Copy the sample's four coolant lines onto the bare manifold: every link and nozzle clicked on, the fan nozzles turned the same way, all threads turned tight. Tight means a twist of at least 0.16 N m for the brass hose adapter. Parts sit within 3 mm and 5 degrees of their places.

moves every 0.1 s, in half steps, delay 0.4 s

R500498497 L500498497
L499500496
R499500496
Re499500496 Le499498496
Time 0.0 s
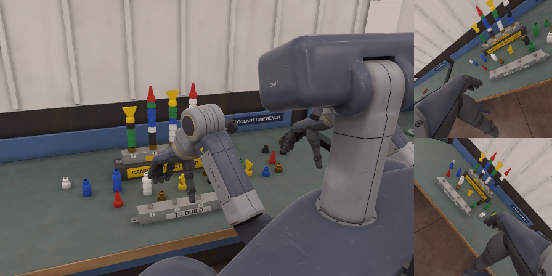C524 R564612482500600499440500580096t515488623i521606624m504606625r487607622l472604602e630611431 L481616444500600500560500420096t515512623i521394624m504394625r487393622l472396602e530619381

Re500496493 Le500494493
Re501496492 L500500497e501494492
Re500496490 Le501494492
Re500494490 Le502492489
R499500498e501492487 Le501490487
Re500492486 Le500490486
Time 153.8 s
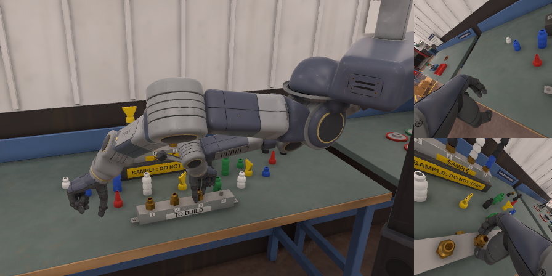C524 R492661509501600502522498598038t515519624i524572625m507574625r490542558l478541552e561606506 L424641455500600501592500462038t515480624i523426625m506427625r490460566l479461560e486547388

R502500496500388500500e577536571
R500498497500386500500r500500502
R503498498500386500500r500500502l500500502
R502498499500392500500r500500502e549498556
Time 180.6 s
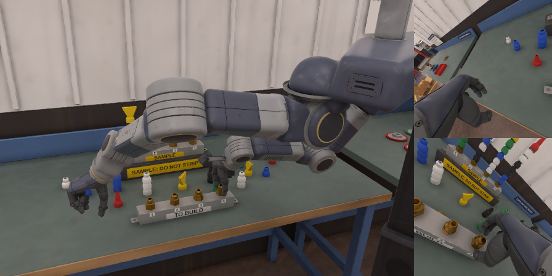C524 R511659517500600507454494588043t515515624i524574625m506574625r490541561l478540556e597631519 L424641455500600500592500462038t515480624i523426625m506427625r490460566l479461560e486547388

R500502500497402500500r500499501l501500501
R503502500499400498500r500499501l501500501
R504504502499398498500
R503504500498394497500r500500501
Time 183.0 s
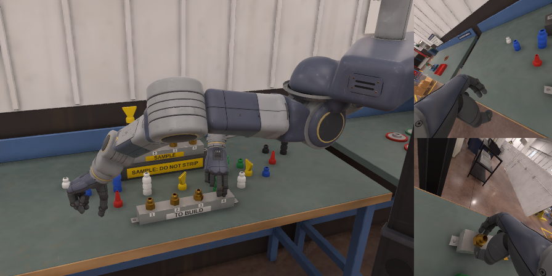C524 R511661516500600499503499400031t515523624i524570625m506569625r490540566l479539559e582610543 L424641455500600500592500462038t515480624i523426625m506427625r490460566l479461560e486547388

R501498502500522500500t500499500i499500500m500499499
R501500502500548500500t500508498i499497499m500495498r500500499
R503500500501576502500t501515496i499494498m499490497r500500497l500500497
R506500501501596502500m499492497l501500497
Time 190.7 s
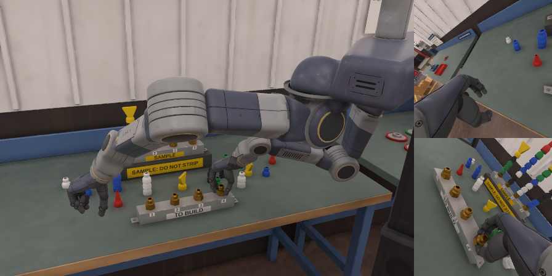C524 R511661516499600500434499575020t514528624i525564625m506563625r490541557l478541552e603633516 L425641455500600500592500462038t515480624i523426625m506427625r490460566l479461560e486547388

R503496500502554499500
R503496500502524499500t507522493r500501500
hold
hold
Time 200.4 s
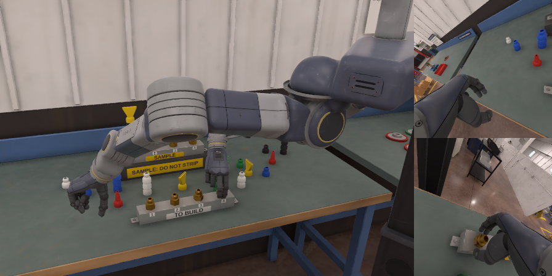C524 R511661516500600498501498400040t515519625i524574625m506574625r490540566l479539559e583613540 L424641455500600500592500462038t515480624i523426625m506427625r490460566l479461560e486547388

R503500500500524500500
R504500499500518500500t500506500i500495500m500495500
Rt500505500i500495500m500495500
Rt500505500i500495500m500495500
Rt500501500i500495500m500495500
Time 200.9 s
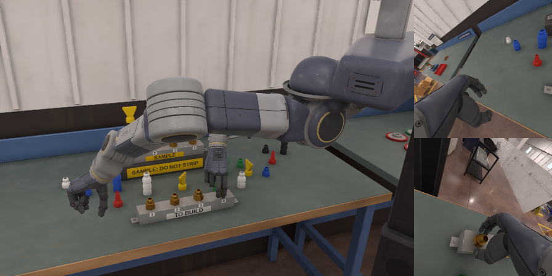C524 R511661516500600498492498400032t515523625i524570625m506571626r490540566l479539559e585615540 L424641455500600500592500462038t515480624i523426625m506427625r490460566l479461560e486547388

R503498500t500505499i500498500m500498499
R503498500501504502500t501513496i499495498m500495497r500500498l500500498
R504500502501522502500t501522493i499492497m500492496r500500497
R503500500500544500500t502523493i498490497m500490496l501500497
R503498500500570500500m500489496r500500497
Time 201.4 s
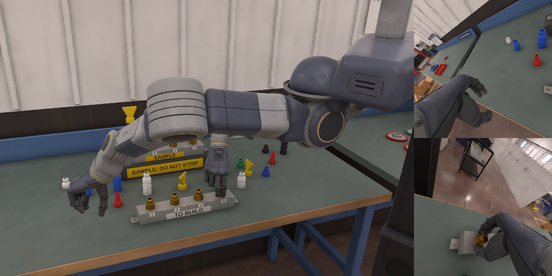C524 R511661516500600498489498401025t515526625i524566626m506566626r490540566l479539559e586616539 L424641455500600500592500462038t515480624i523426625m506427625r490460566l479461560e486547388

R503500500501592502500r500500497l501501497e577552467
R502500499501602502500i499489497
R502500499500604500500m499489496r500500497l500500498
R503500500500604500500l500500498
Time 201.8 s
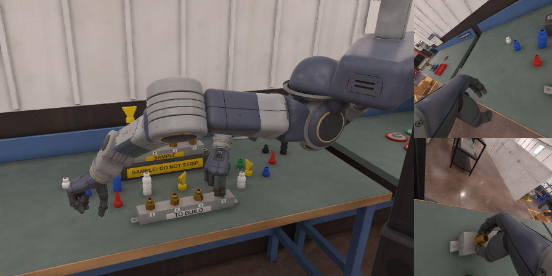C524 R511661516500600499465499406022t515528624i524565625m506566625r490540563l479539557e595622537 L424641455500600500592500462038t515480624i523426625m506427625r490460566l479461560e486547388

R503500500500604500500i498490497r500501497l500500498
R502500499501602502500
R500498500501600502500t504521493r500501498l500501498
R501498502500598500500e478502476
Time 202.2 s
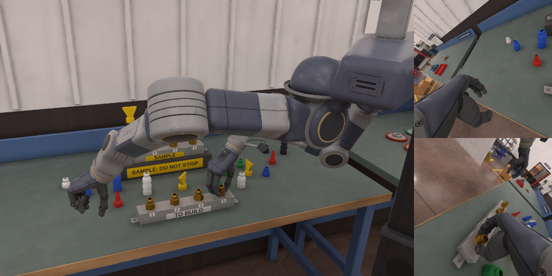C524 R511661516499600499410499457022t515528624i524565625m506566625r490540560l479540554e609632524 L425641455500600500592500462038t515480624i523426625m506427625r490460566l479461560e486547388

R501500502502598499500
R501500502502602499500m500492497r500501499l500501499
R501498502503604500500
R501498502503604500500
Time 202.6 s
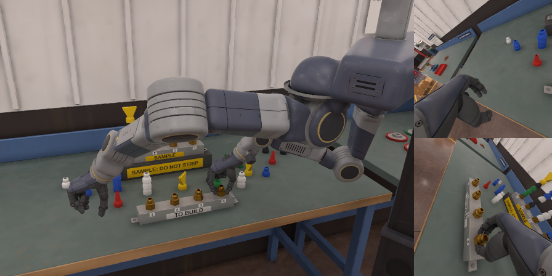C524 R511661516498600500405498532021t514528624i524565625m506565625r490541557l479540552e611635514 L425641455500600500592500462038t515480624i523426625m506427625r490460566l479461560e486547388

R501498502500602500500r499502499
R501498502500586500500
R502498503500564497500
R502496503500538497500
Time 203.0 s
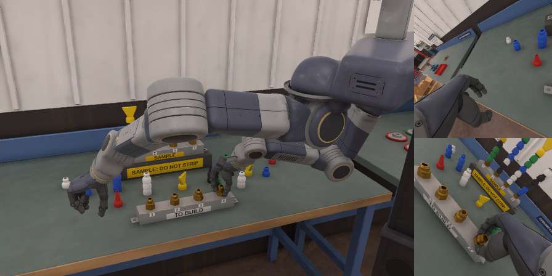C524 R512661516499600501454498589021t515528624i524565625m506565625r490542556l478542551e595631514 L424641455500600500592500462038t515480624i523426625m506427625r490460566l479461560e486547388

hold
hold
Rt505519495i499492498m500493498
Rt502508498i499497499m500497499
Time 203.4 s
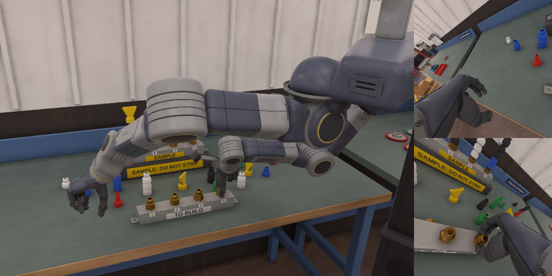C524 R511661516500600502509498600021t514528624i524564625m506564625r490543556l478542551e583626510 L424641455500600501592500462038t515480624i523426625m506427625r490460566l479461560e486547389

R502498503499498498500t500499500i500501500m500501500
R501498502499496498500t499498500i500502500m500502500
R503498500502492499500t500498500i500504500m500504500
R503498500502484499500t500497500i500504500m500505500
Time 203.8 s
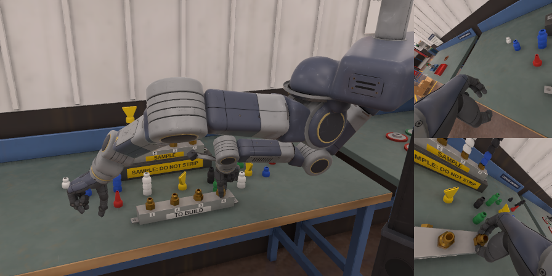C524 R511661516500600502512498599021t514528624i524564625m505564625r490543556l478542551e582625510 L424641455500600500592500462038t515480624i523426625m506427625r490460566l479461560e486547388

R503500500499458498500t501494499i500507500m500507500r500498504l500499503
R503500500499430498500t501494499i500506500m501506500
R504500499500408500500t501496500r500498507l501498506
R504500499500394500500t500499500r500500504l500499504e590530520
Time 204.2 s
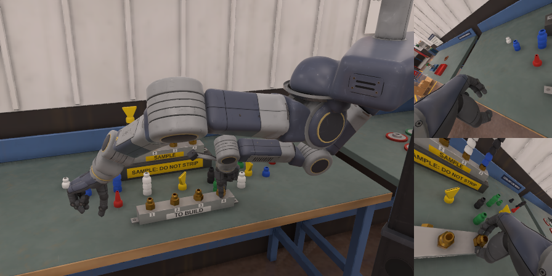C524 R511661516500600503508497600028t514524625i524567625m505567625r490543555l478542551e584626510 L424641455500600500592500462038t515480624i523426625m506427625r490460566l479461560e486547389

R503500498500392500500r500500504l500500503
R503498498500396500500t500501500l500500502
R502498499500398500500r500500502
R500500500500400500500r500500502e525502514
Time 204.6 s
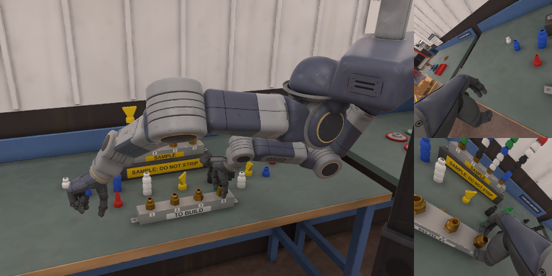C524 R511661516499600501452498588040t515518624i524574625m506574625r490541561l478540555e600633515 L424641455500600500592500462038t515480624i523426625m506427625r490460566l479461560e486547388

R501500502500400500500l501500501e506492540
R504500502499398498500r500499501
R504500502497394500500r500499501l501500501
R503500500497390500500
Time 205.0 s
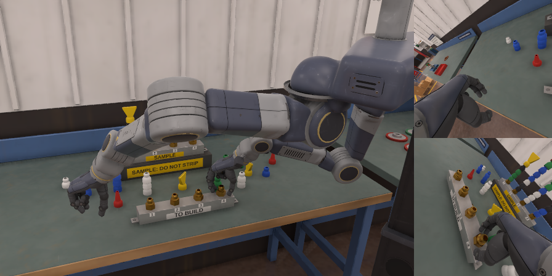C524 R511661516499600501404499527040t515519624i524574625m506574625r490541564l478540558e612635515 L424641455500600501592500462038t515480624i523426625m506427625r490460566l479461560e486547388

R504500499499388498500l500499501
R504500499499386498500
R503498498499390498500
R502494499497404500500
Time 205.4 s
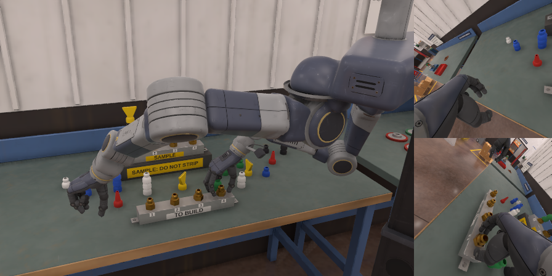C524 R511661516498600500413499451040t515519624i524574625m506574625r490540566l479540559e606630529 L424641455500600500592500462038t515480624i523426625m506427625r490460566l479461560e486547388

R503494500497428500500
R503496500500464500500
R504498499500490500500
hold
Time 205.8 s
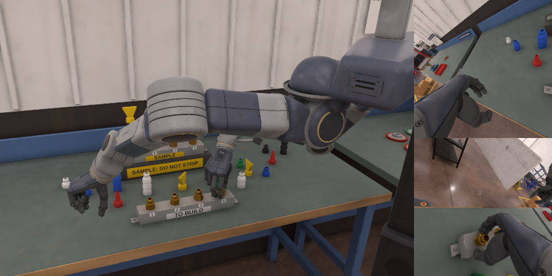C524 R511662516500600499477499403040t515519624i524574625m506574625r490540566l478539560e588616540 L424641455500600500592500462038t515480624i523426625m506427625r490460566l479461560e486547388

hold
hold
hold
hold
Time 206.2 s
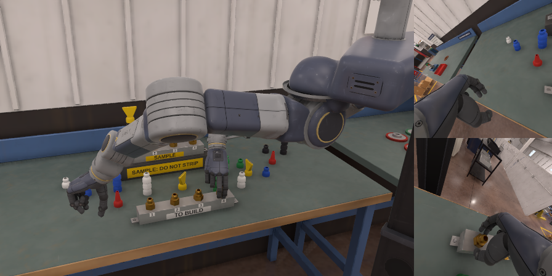C524 R511661516500600498502498400040t515519624i524574625m506574625r490540566l478539560e583613540 L424641455500600500592500462038t515480624i523426625m506427625r490460566l479461560e486547388

Rt500502500i500498500m500498500
R503498500500502500500t500505500i500495500m500496500
Rm500496500
Rt500504500i500496500m500496500
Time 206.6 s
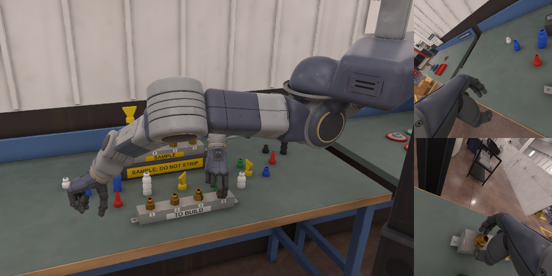C524 R511661516500600498501498400040t515519624i524574625m506574625r490540566l478539560e583613540 L424641455500600500592500462038t515480624i523426625m506427625r490460566l479461560e486547388

Rt500504500i500496500m500496500
Ri500496500m500496500
Rt500504500i500496500m500496500
R503500500500504500500t500504500i499500500m500501500
R503500500501522502500t500504499i500498499m500498499
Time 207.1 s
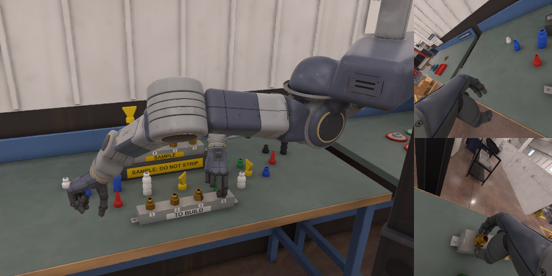C524 R511661516500600498500498400030t515524624i524569625m506569625r490540566l478539560e583613540 L424641455500600500592500462038t515480624i523426625m506427625r490460566l479461560e486547388

R503500500501544502500t501512497i499494499m500494498r500500498l501501498
R504500499500570500500t502519494i499490497m499489496r500500497
R504500499500592500500t503513497i499493499m500493498l501501497e579554476
R504500499500602500500t504514496i499493498r500500497
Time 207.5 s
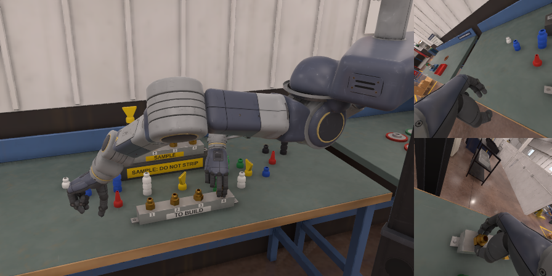C524 R511661516500600498497498400025t515526625i524567625m506568625r490540566l478539560e585615540 L424641455500600500592500462038t515480624i523426625m506427625r490460566l479461560e486547388

R504498499501604502500t504516495i499492497m500494497r500500497l501500498
R503500498501604502500t504518494i498490497m500492497l500500498
R502500499501602502500r500500497l500500498
R502498499500600500500t505519494i498489497m500491497l500500498
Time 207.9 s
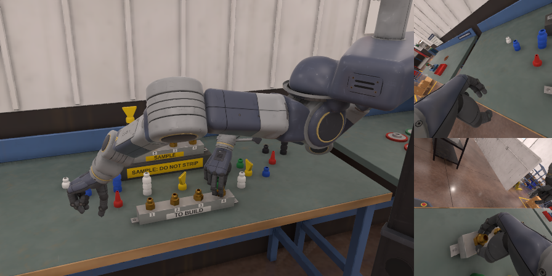C524 R511661516500600499443499418021t513528624i524565625m506565625r490540563l479540557e601626535 L424641455500600500592500462038t515480624i523426625m506427625r490460566l479461560e486547388

R502498499500600500500r500501497l500501498
R502498499501600502500
R502498499503598500500t504520494r500501498l500501498
R502498499503600500500
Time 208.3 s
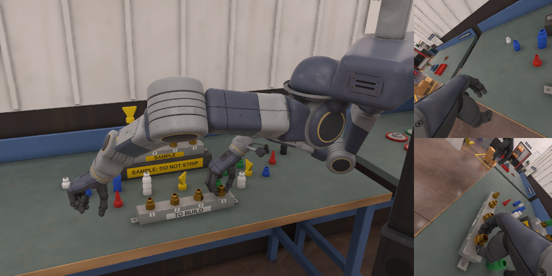C524 R511662516499600500402499483021t514529623i524565625m506565624r490540560l479540555e612634520 L425641455500600500592500462038t515480624i523426625m506427625r490460566l479461560e486547388

R501498502503600500500
R501498502501586502500m499492497r500501499l500501499
R501496502501564502500
R501496502502536499500
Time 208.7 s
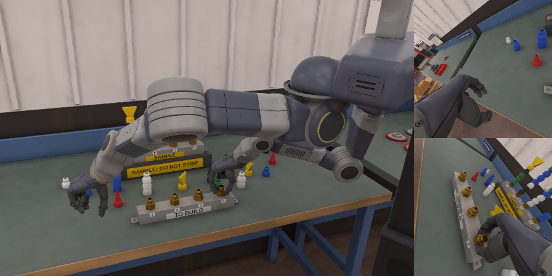C524 R512662516499600500416499555021t514528624i524565625m507564624r490541558l478541552e607634516 L424641455500600500592500462038t515480624i523426625m506427625r490460566l479461560e486547388

R501496502502514499500t505521494r499501499
hold
hold
Rt503513497i499494499m500496499
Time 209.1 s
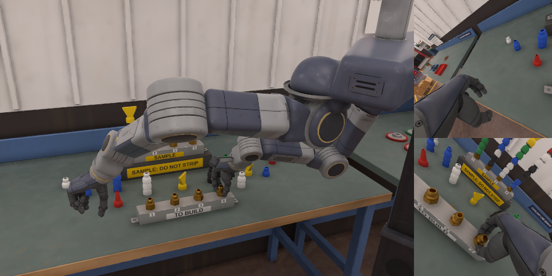C524 R512662516499600501459498591021t514528624i524564625m506564624r490542557l478542551e596631516 L424641455500600500592500462038t515480624i523426625m506427625r490460566l479461560e486547388

R500498503502498499500t500502500i500499500m500499500
R500498503502496499500t499499500i500501500m500501500
R501498502500494500500t500498500i500503500m500503500r501500500
R501498502500492500500t500498500i500504500m500504500
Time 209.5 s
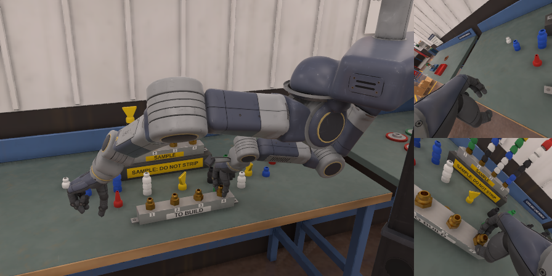C524 R512662516499600502462498592020t515528624i524565625m506563624r489542556l478542551e595631515 L424641455500600500592500462038t515480624i523426625m506427625r490460566l479461560e486547388

R503500500500486500500t500495499i500507500m500507500r500499502l500499501
R502500499500468500500t500494499i500506500m500508500l500500503e522506511
R503500500500450500500t501495500i500505500r500498506l500499504
R504500499500430500500t501498500r500499504l501498506
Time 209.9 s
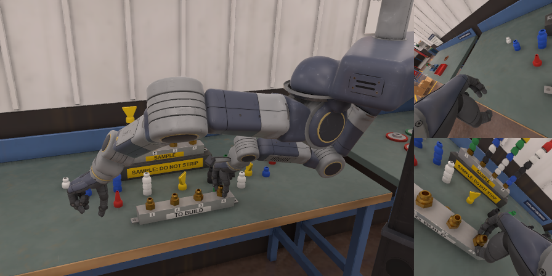C524 R511661516499600502459498591026t514525625i524567625m506565625r490542556l478542551e596631516 L424641455500600500592500462038t515480624i523426625m506427625r490460566l479461560e486547388

R504500499500416500500m501501501
R503498500500412500500r500500502l500499502
R503498500500412500500r500500502l500500502
R502498499500424500500r500500502
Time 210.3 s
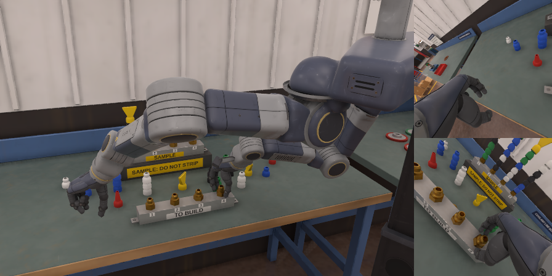C524 R511662516499600501434498575039t515519624i524573625m506573625r490541560l478541554e605633517 L424641455500600500592500462038t515480624i523426625m506427625r490460566l479461560e486547388

R503498500501442502500r500500502
R503500500501466502500r500500502
Rr500500502l501499501
R503498500
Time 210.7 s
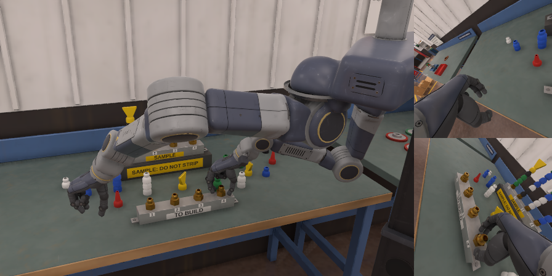C524 R511661516499600500402499520040t515519624i524574625m507574626r490540563l478540558e612635517 L424641455500600500592500462038t515480624i523426625m506427625r490460566l479461560e486547388

hold
hold
hold
Re499496516
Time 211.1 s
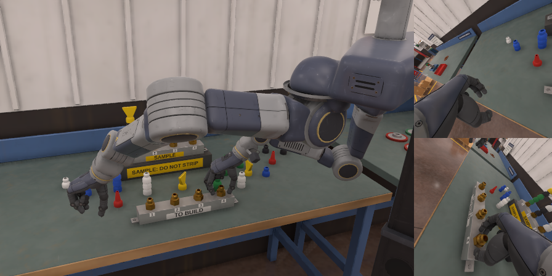C524 R511661516498600500400498499039t515519624i524574625m507574626r490540566l479539560e612634518 L424641455500600500592500462038t515480624i523426625m506427625r490460566l479461560e486547388

Re499492533
Re499488544
Re499482550
Re498478553
Re496474557
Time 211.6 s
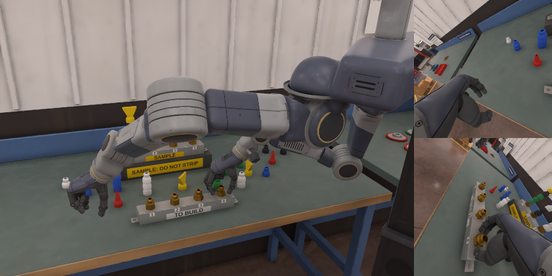C524 R511661516498600500400498499039t515519624i524574625m507574626r490540566l479539560e612634521 L424641455500600500592500462038t515480624i523426625m506427625r490460566l479461560e486547388

Re492470562
Re489464564
Re487458565
Re483452563
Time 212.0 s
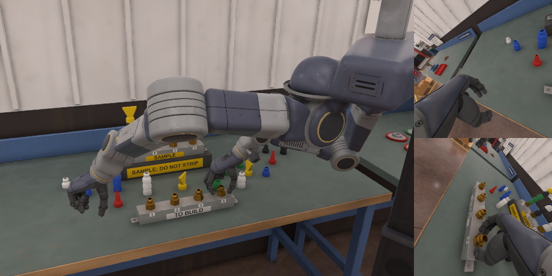C524 R511661516498600500400498499039t515519624i524574625m507574626r490540566l479539560e613629533 L424641455500600500592500462038t515480624i523426625m506427625r490460566l479461560e486547388

Re479448561
R502498499e477444558
Re475442552
Re481460533
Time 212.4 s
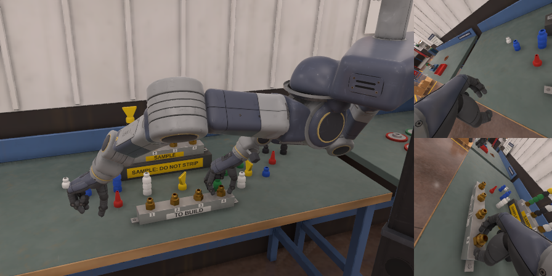C524 R511661516498600501400498499039t515519624i524574625m507574626r490540566l479539560e610620547 L424641455500600500592500462038t515480624i523426625m506427625r490460566l479461560e486547388

hold
hold
R503498500
hold
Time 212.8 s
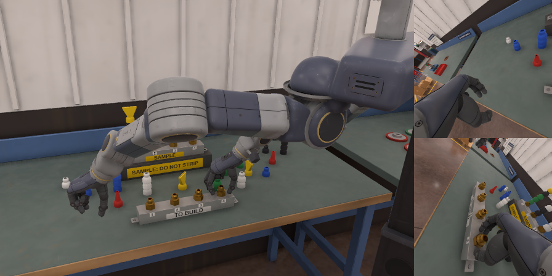C524 R511661516498600501400498499039t515519624i524574625m507574626r490540566l479539560e606610557 L424641455500600500592500462038t515480624i523426625m506427625r490460566l479461560e486547388

R503500500500498500500t500503501i500496500m500495500
R503500500500494500500t500504501i500495500m500494500
R503498500500490500500t500504500i500495500m500494500
Rt500505500i500495500m500494500
Rt500505500i500495500m500494500
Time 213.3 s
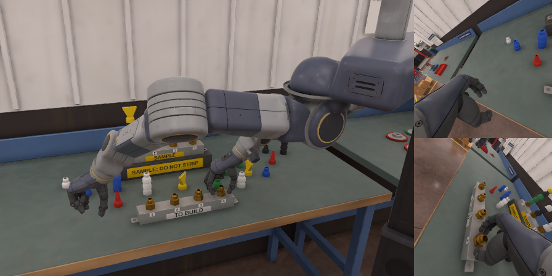C524 R511661516498600500400498499039t515519624i524574625m507574626r490540566l479539560e606609558 L424641455500600500592500462038t515480624i523426625m506427625r490460566l479461560e486547388

Ri500495500m500494500
Rt500502500i500494500m500499499
Rt500506498i499497499m499496498l500500499
Rt501516495i499493497m499492496r500500498l500500498
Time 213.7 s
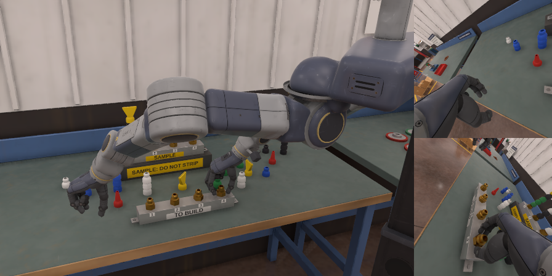C524 R511661516498600500400498494027t515524624i524568625m507567626r490540566l479539560e606608558 L424641455500600500592500462038t515480624i523426625m506427625r490460566l479461560e486547388

Rt502525492i498489496m499487495r500500497l501500497
Rt502526491i498488496m500486494
Rt502525492m500487495r500500497l501501497
R503498500500502500500i498487496r500500497
R503498500500518500500l500500497
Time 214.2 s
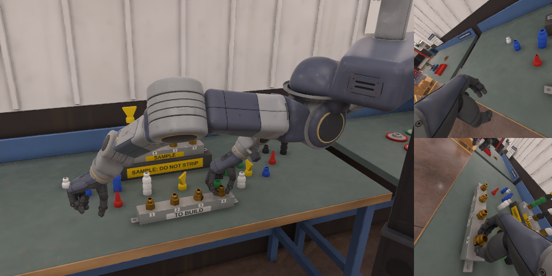C524 R511661516498600500400498494023t515527624i524565625m506565625r490540565l479539559e606608558 L424641455500600500592500462038t515480624i523426625m506427625r490460566l479461560e486547388

R503498500500538500500r500500497l500500498
R502498499500562500500e487544453
R502498499501584502500r500501497l500501498
R503498500501594502500e451538434
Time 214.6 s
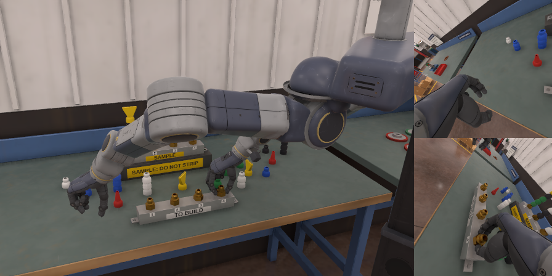C524 R511661516499600500400499497021t515528624i524565625m506564625r490540561l479540555e606610557 L424641455500600500592500462038t515480624i523426625m506427625r490460566l479461560e486547388

R503498500501596502500t508524492i498489497l500501498
R501498502501596502500t511524492r499501499e426508440
R503498500500592500500
R503498500500572500500t515524492i497490496r500501499l500501499
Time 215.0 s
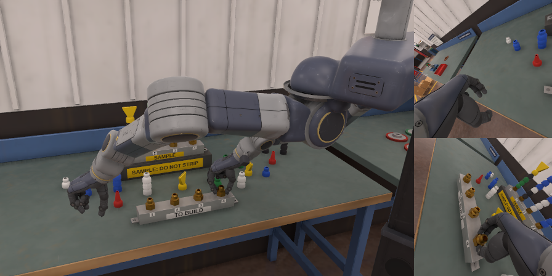C524 R511662516499600501412499547019t510529624i524563625m506562625r490541558l479540553e600619545 L425641455500600500592500462038t515480624i523426625m506427625r490460566l479461560e486547388

R503498500502552499500t517524492r500501499
R502496499502528499500t519524492
R504496499500510500500t522524492r500501499
hold
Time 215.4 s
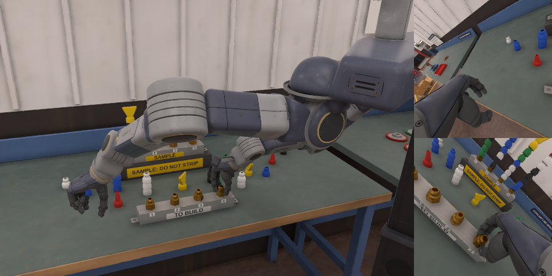C524 R511662516499600501461498592017t506530623i525562625m507562625r490542557l478541552e587621533 L424641455500600500592500462038t515480624i523426625m506427625r490460566l479461560e486547388

hold
Rt513512498i498494499m499494498 L506482505
Rt499500500i500499500m500499500 L510470517498502501500
Rt500498500i500501500m500502500 L516472547498506504500
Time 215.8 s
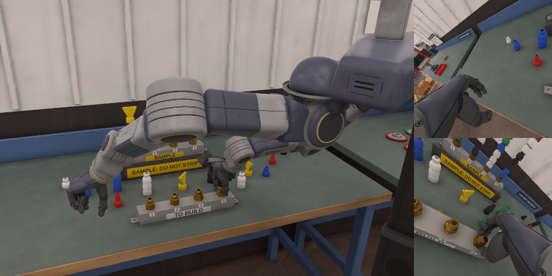C524 R511662516499600502477498597017t504530623i525562625m507563625r490543556l478542551e584620531 L424641455500600500592500462038t515480624i523426625m506427625r490460566l479461560e486547388

R502492499t500497500i500501500m500503500 L526482579498510504500e480516531
R502470499t501496500i500503500m500504500 L535492605498514504500
R502444503t504492501i499507500m500508500r500499502l500499501e484482512 L537498618499516506500
R514436524500498500500t507493501i499507500m500508500r500499504l501497503e496482525 L539502624499516506500
